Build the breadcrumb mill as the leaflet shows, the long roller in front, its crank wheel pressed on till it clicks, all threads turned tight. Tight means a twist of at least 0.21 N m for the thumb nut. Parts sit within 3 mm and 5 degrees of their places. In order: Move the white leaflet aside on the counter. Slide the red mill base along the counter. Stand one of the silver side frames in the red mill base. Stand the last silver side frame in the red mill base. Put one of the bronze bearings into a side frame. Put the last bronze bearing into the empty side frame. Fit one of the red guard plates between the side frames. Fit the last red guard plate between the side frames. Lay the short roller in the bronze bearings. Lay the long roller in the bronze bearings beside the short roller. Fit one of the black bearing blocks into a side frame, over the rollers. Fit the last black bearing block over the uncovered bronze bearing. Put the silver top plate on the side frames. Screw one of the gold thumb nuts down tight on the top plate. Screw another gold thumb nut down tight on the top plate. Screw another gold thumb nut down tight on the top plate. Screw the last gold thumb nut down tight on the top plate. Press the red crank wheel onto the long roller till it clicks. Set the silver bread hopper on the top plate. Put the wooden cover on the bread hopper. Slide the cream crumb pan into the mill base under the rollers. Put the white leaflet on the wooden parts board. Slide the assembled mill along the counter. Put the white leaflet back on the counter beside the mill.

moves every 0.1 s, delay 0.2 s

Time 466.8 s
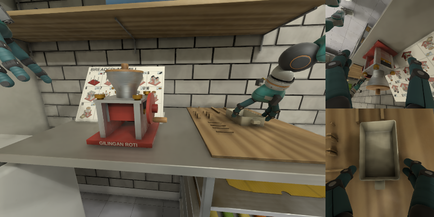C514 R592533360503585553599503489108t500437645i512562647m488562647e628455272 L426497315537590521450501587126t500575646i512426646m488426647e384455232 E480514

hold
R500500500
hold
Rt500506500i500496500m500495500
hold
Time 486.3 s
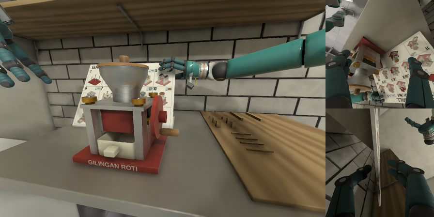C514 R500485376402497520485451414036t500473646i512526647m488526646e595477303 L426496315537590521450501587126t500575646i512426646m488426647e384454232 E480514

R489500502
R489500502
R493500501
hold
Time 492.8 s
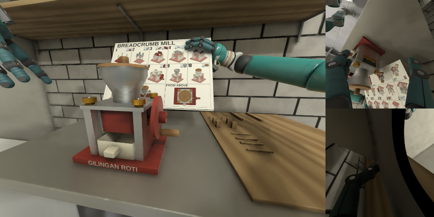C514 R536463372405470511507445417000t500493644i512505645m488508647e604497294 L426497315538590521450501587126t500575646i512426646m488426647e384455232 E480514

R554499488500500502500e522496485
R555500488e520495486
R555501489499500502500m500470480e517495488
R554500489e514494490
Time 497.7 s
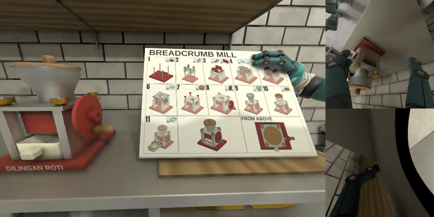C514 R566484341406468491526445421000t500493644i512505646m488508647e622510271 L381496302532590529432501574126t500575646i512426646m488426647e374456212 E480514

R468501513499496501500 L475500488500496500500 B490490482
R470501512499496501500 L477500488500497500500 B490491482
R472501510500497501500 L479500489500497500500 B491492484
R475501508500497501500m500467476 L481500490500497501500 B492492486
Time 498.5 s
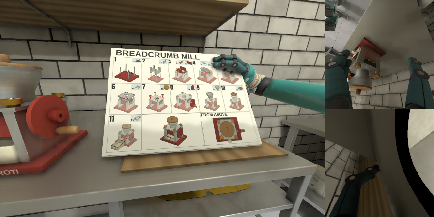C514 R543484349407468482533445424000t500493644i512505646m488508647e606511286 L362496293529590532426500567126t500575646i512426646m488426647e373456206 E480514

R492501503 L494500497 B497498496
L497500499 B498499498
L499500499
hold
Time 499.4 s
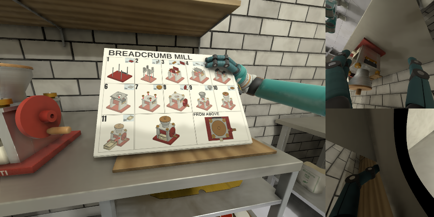C514 R539484350407468481535445424000t500493644i512505646m488508647e604511288 L359496291529590532425500566126t500575646i512426646m488426647e373456205 E480514

E582500
E607500
E615500
E603500
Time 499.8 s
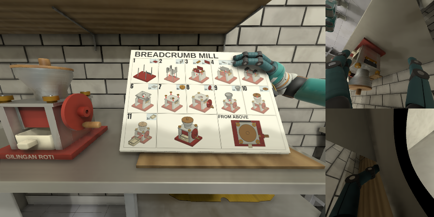C514 R572484334406468507512445418000t500493644i512505646m488508647e617511257 L383496327536590523446500584126t500575646i512426646m488426647e371456241 E496514

E573500
hold
hold
hold
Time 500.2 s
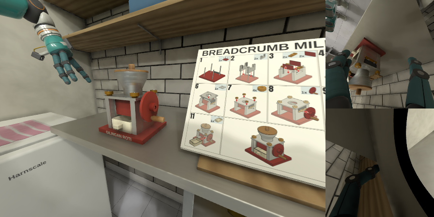C514 R606484301415468541482445419000t500493644i512505646m488508647e619511212 L427496363542590508481500598126t500575646i512426646m488426647e385456286 E517514

hold
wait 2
Rt500525486i500484492m500468478 L500501499t500499499i500502500m500501500
R500500500500500500500t500512494i500492496m500483490 L500504494501501500500t500491499i500510500m500510500
R501500500t500499500i500500501m500501500 L500508488502502500500t500488500i500513500m500512500
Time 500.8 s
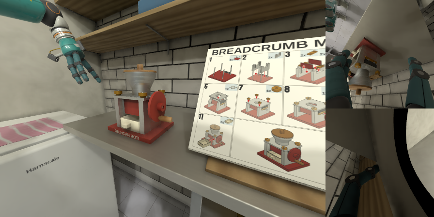C514 R607484299415468542481445419000t500493645i512505646m488508647e619511211 L429496363542590508482500598126t500574646i512428646m488427647e386456288 E518514

R501500499t500498500i500501500m500502500 L499510486504506500500t500489500i500512500m500511500
R502500499t500497500i500503500m500502500 L499510487507510500500t500491500i500512500m500511500
R505500498t500497499i500504499m500503499 L500509488509512500500t500493500i500512500m500511500
R507500496t500492500i500510500m500508500 L500508489510512500500t500494500i500512500m500511500
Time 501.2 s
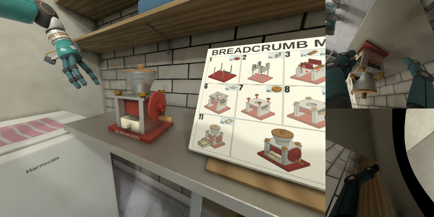C514 R608484299415468542481445419003t500489645i512507646m488510647e619510211 L428500358543590511492492599101t500560646i512443647m488442647e380456282 E518514

R508501495t500484500i500518500m500515499 L500507490510512500500t500494500i500512500m500511500
R510500495t500486501m500514500 L500507490509512500500t500494500i500512500m500511500
R514494497 L500507491509512501500t500493500i500512500m500511500
R518487498 L500507491510512501500t500491500i500512500m500511500
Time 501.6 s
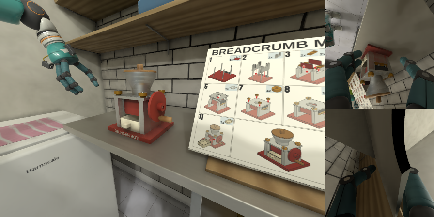C514 R611484297415468542481445419028t500477645i512521646m488522646e620509210 L428503354545588515508479598082t500554646i512456647m488453647e375456276 E518514

R525480500 L500507491510512501500t500491500i500512500m500512500
R529473498 L500507491510512501500t500491500i500512500m500512500
R524463491 L500506492510512501500t500491500i500512500m500512500
R515454481 L500507492510512502500t500489500i500512500m500513500
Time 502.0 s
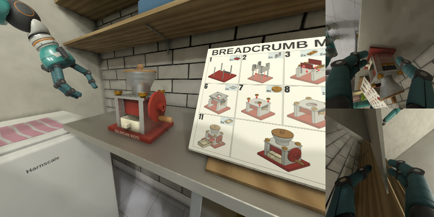C514 R622474296415468542481445419036t500473645i512526646m488526646e622501216 L429507350547586521527464589056t500543646i512472647m488468647e371454270 E518514

R505450472 L500506492510511502500t500488500i500511500m500513500
R501456469 L501506492510511502500t500488500i500505500m500508500
R508485476 L502506493510512502500t500487500i500504500m500506500
R514517484500500500500 L502507494510512502500t500487500m500504500
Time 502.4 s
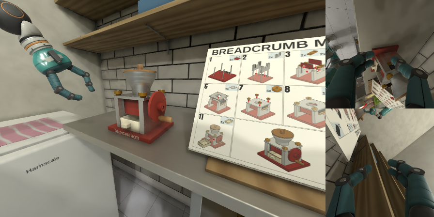C514 R625454284415468542481445419036t500473645i512526646m488526646e627494207 L429509347548584526543452577030t500529646i512482647m488481647e368453265 E518514

R499529483499498499500 L502508494510511503500t500496499i500505499m500505499
R475525477498496497500 L502506494510511503500t500487495i500511496m500512496
R455515477498495495500 L502505493510511503500t500496499i500502499m500503499
R445508483497493493500 L503506493510511503500t500489497i500505498m500506498
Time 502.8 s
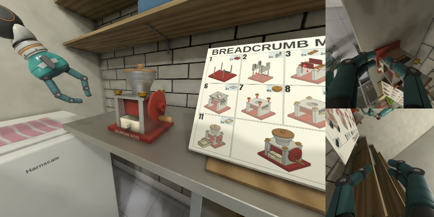C514 R620465276413472540482443420036t500473645i512526646m488526646e627498197 L430512344550581530557443560010t500517644i512489645m488489645e367451261 E518514

R441506491496492491500 L503507495511511503500t500502502i500494502m500494502
R440509498496491490500e499502494 L503508496511511503500i500495502
R440511503497490489500 L504507495510510504500
R441511506498490488500 L504506495510510504500
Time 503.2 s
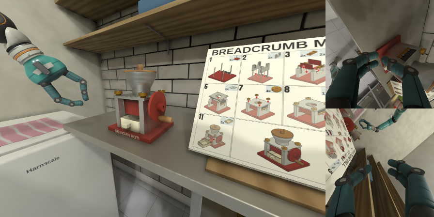C514 R597468273407484532483442421036t500473645i512526646m488526646e627500188 L431515342551579534566439543011t500515644i512487646m488487646e366450259 E518514

R441513508498490487500 L504507496511511504500
R441513509499490486500 L505507496511511504500
R441514510500489485500 L505507496511510504500
R441515510500489484500 L505507496511510505500
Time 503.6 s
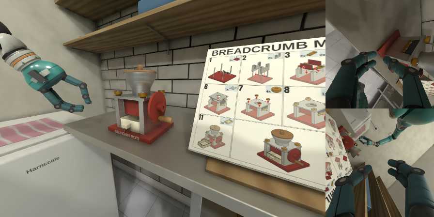C514 R569475276401505515485443419036t500473645i512526646m488526646e627499195 L433518340552576539576438519015t500517645i512485647m488485647e365450257 E518514

R441516510501488483500 L506506497511510505500
R441517510503488482500 L506506497511510505500
R442518510504487480500 L506506497511509505500
R443519510505487479500 L506506497511509505500
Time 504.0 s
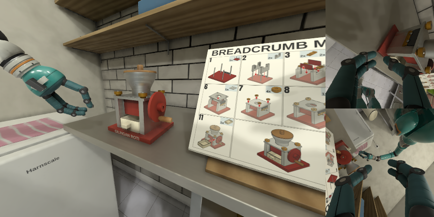C514 R547482279403525500486447416036t500473645i512526646m488526646e624495214 L435520339552573543581442500015t500517645i512485647m488485647e365450256 E518514

R443520509508486477500 L506506498511510505500
R444522509510485476500 L507507498511510505500
R448522509511484475500 L507507498511509506500
R453522510512484475500 L507507498511509506500
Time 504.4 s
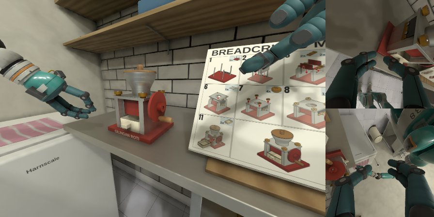C514 R522491283418556485490461409036t500473645i512526646m488526646e613487238 L438523338554570548584450479015t500517645i512485647m488485647e365450257 E518514

R459521510514484476500 L507507498511509506500
R464521510515484476500 L507507498511508506500
R469519511516484477500 L508507498511508506500
R473518512516483478500 L509507498511509506500
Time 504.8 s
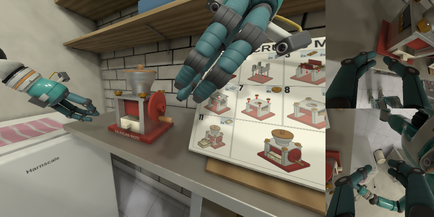C514 R505501287448583482502480402036t500473645i512526646m488526646e593476258 L441526337554566552584462461015t500517645i512485647m488485647e365452258 E518514

R476517512517483478500 L509508498511509507500
R479515513517483478500 L509507499511508507500
R482513514518483479500 L509507499511508507500
R484512515518482480500 L510508498511508507500
